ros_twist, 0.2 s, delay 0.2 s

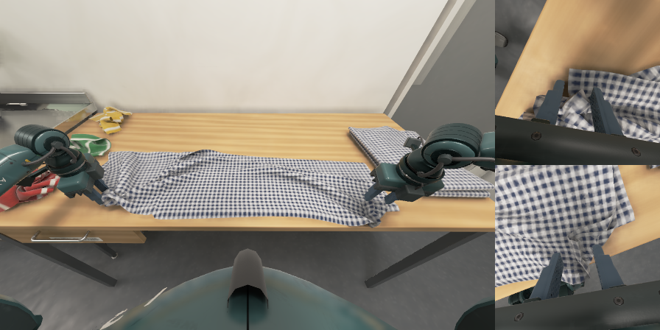R 390 -354 900, 20 -4 -98, -19 -98 0, 40. L 431 441 860, 8 3 -100, 93 35 9, 36. Base. Head 0 43. Camera 112 0 1280, 73 0 -68, 0 -100 0

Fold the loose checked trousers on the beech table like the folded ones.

right_twist: {linear: {x: 0.003, y: 0.001, z: -0.057}, angular: {x: 0.00, y: 0.00, z: 0.00}}
right_gripper: {position: 0.040}
left_twist: {linear: {x: 0.000, y: 0.000, z: -0.019}, angular: {x: 0.00, y: 0.00, z: 0.00}}
left_gripper: {position: 0.036}
cmd_vel: {linear: {x: 0.000, y: 0.000}, angular: {z: 0.00}}
head: {pan: 0.00, tilt: 0.00}
